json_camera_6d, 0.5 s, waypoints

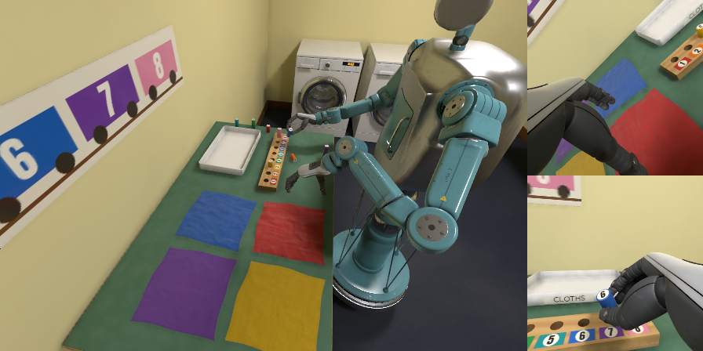R 139 -228 1334, -68 72 14, -69 -69 23, 18, tips 15 31 125, 21 64 125, 4 64 125. L 147 49 893, -1 75 66, 98 14 -15, 96, tips 15 12 123, 21 -106 124, 4 -106 125. Base. Camera 818, 1 -75 -66
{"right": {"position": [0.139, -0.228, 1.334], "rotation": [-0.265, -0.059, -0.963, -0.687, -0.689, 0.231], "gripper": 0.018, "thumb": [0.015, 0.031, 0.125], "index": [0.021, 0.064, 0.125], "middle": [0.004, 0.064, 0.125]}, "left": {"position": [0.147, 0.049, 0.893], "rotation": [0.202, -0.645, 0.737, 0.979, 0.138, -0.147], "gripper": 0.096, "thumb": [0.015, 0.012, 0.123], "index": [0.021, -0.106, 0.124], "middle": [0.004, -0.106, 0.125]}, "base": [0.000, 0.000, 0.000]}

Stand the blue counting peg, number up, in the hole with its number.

{"right": {"position": [0.093, -0.210, 1.321], "rotation": [-0.386, -0.443, -0.810, -0.441, -0.682, 0.583], "gripper": 0.003, "thumb": [0.016, 0.038, 0.123], "index": [0.021, 0.059, 0.124], "middle": [0.004, 0.063, 0.125]}, "left": {"position": [0.147, 0.049, 0.893], "rotation": [0.202, -0.645, 0.737, 0.979, 0.138, -0.147], "gripper": 0.096, "thumb": [0.015, 0.012, 0.123], "index": [0.021, -0.106, 0.124], "middle": [0.004, -0.106, 0.125]}, "base": [0.000, 0.000, 0.000]}
